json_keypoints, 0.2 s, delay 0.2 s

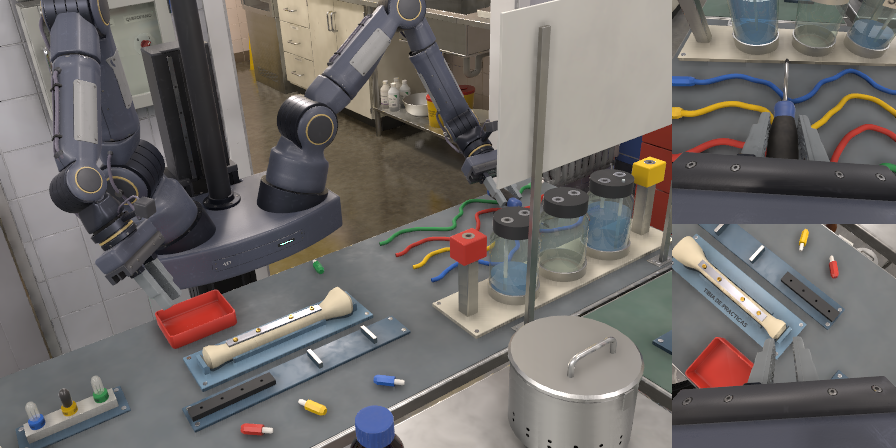R 400 -252 156, 36 35 -87, 70 -71 1, 20. L 342 550 51, 84 -10 -53, -11 -99 0, 31. Base. Camera 1340 -429 741, -78 41 -47, 51 86 -9
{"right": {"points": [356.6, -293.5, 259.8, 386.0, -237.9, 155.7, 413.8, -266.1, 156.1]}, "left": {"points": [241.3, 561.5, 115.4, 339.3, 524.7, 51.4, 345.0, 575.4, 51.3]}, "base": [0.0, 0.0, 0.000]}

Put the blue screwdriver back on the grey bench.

{"right": {"points": [356.8, -293.7, 259.7, 386.2, -238.1, 155.6, 414.0, -266.2, 155.9]}, "left": {"points": [239.2, 551.5, 83.6, 340.6, 535.3, 20.7, 341.8, 555.2, 20.6]}, "base": [-0.1, 0.0, 0.000]}
